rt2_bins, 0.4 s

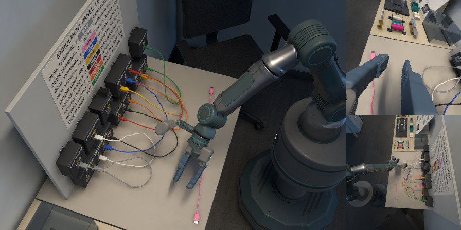R 383 549 106, 7 76 -65, 100 -4 7, 36. Base. Camera 117 1003 1254, 30 -48 -82, -86 -52 -1

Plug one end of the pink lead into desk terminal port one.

0 91 152 117 159 123 177 150 128 128 128
